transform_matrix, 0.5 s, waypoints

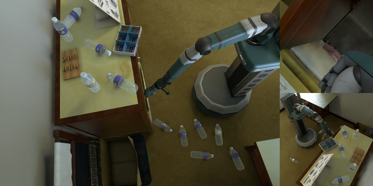R 760 143 653, 28 5 -96, 94 17 29, 0, tips 21 44 80, 18 48 125, 6 43 74. Base. Camera 716 630 2001, 7 -36 -93, -99 11 -12
matrix: -0.180 0.942 0.283 0.760 0.984 0.172 0.051 0.143 0.000 0.287 -0.958 0.653; gripper: 0.000; thumb: 0.021 0.044 0.080; index: 0.018 0.048 0.125; middle: 0.006 0.043 0.074
base: 0.000 0.000 0.000

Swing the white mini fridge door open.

matrix: -0.180 0.940 0.289 0.766 0.984 0.172 0.053 0.144 0.000 0.294 -0.956 0.644; index: 0.017 0.048 0.124
